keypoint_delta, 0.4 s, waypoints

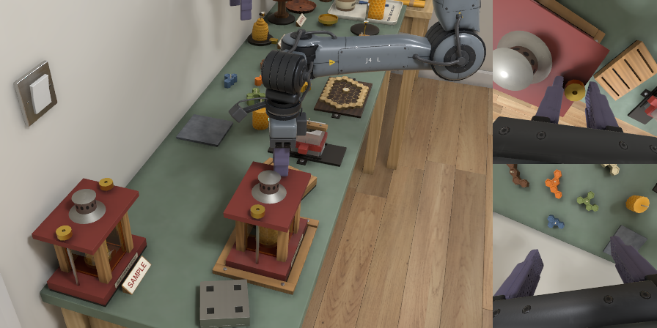R -19 601 1498, 0 100 0, 29 0 -96, 94. L 66 698 923, 0 100 0, 1 0 100, 33. Base. Camera 869, 0 60 80, 100 0 0

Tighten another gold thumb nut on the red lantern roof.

R500500500 L500500500499500481501500519 B500500500
